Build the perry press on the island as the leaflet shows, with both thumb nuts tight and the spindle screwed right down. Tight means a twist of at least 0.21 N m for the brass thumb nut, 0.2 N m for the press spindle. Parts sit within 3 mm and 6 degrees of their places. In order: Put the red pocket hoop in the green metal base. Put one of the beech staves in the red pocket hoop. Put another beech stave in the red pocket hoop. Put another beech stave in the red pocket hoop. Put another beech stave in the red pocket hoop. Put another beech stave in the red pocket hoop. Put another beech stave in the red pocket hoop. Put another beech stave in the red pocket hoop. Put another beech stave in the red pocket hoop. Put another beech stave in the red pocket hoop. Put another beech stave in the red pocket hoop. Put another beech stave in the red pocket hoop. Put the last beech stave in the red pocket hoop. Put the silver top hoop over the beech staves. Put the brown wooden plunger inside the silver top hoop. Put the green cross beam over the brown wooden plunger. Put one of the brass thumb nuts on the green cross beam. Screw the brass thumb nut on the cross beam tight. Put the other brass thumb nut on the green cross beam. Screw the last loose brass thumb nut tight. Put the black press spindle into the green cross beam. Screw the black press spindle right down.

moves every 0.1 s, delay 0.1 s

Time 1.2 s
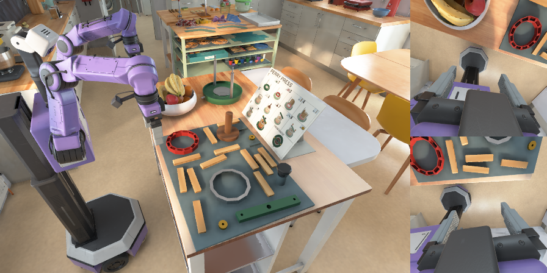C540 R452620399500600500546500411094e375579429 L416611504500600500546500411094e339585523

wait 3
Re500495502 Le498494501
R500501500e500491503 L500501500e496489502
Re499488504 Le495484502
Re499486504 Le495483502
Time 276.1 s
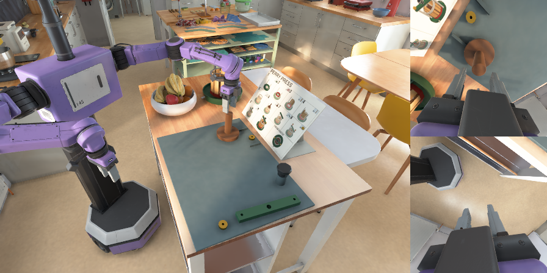C540 R409661389504600507586500449038e329589358 L524649482500600501437500422053e460596537

L501511500
L500522499
L500528499499500500500
L500529499
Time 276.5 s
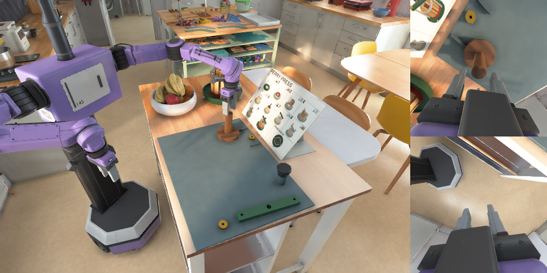C540 R409661389504600507586500449038e329589358 L524654482500600500437500422053e460597537

L500524501
L500514500
hold
hold
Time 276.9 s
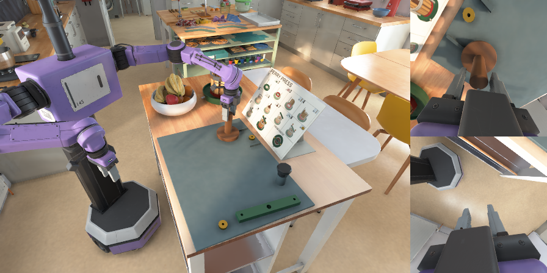C540 R409661389504600507586500449038e329589358 L524661482500600500437499422053e461600537

L500500500
L500500500500500499460
L500500501500500499460
L500500501500500500464
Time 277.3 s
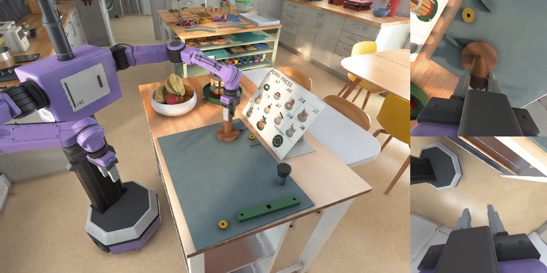C540 R409661389504600507586500449038e329589358 L524662482500600500437500422035e461600537

hold
hold
L500500500
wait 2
L500492500
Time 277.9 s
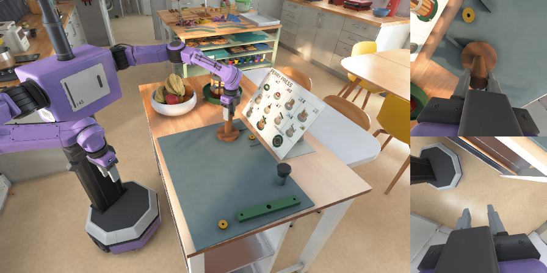C540 R409661389504600507586500449038e329589358 L524662482500600500437500422035e461600537

L500482502e499495503
L500464509e498488509
L499449518e497483516
L499441531
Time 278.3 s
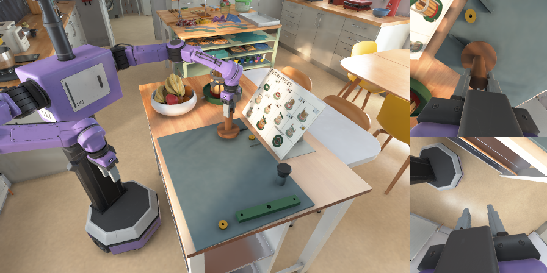C540 R409661389504600507586500449038e329589358 L524655483500600500437500422035e461598538

L499440541500499500500
L499444548
L499446551500498500500
L499447552
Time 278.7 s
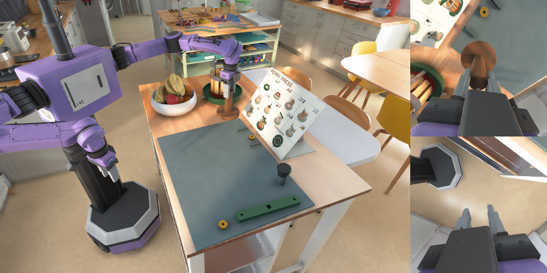C540 R409661389504600507586500449038e329589358 L524636497500600500438500422035e458591547

L499447553e489486526
L498447553500499500500
L499446553
L499446553500498500500
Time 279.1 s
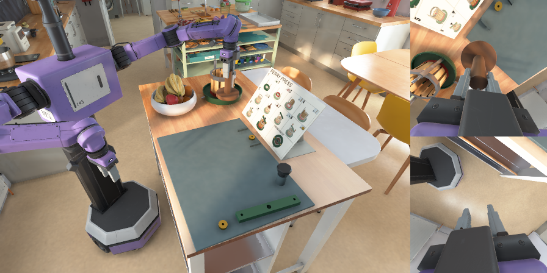C540 R409661389504600507586500449038e329589358 L523618514500600500439500421035e455586556

L499447553
L499449554
L499453557500499500500e488475502
L499462562e486477504
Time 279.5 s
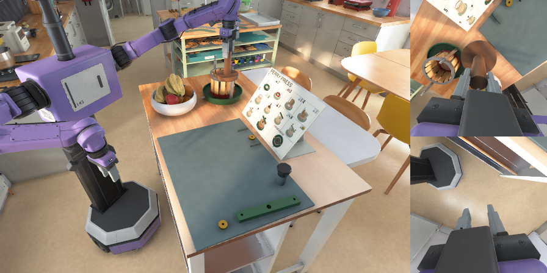C540 R409661389504600507586500449038e329589358 L523601532500600500440499420035e451579560

L499473567500498499500e487480508
L498485570e488488512
L498496571500498499500
L498509570
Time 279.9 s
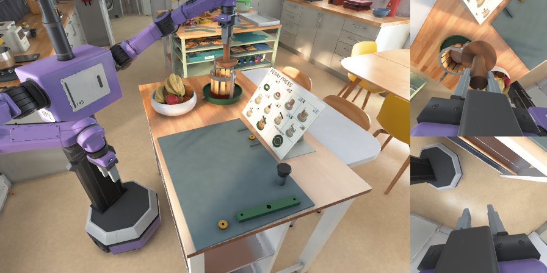C540 R409661389504600507586500449038e329589358 L523593554500600499441499419035e447572562

L499522567501498500500
L499536562
L499545555
L499552546500499500500
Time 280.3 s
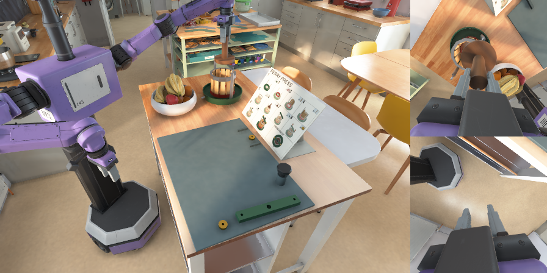C540 R409661389504600507586500449038e329589358 L523601576500600500443500418035e445576569

L499553537
L499542524
L499528512
L499513503
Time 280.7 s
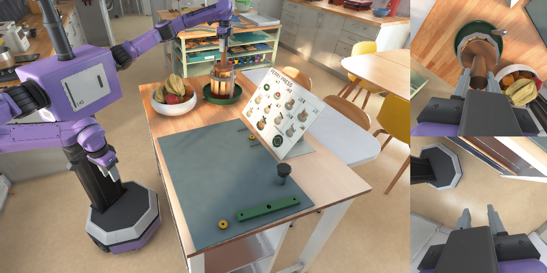C540 R409661389504600507586500449038e329589358 L523617588500600500443500418035e442585579

hold
hold
hold
hold
L499505500
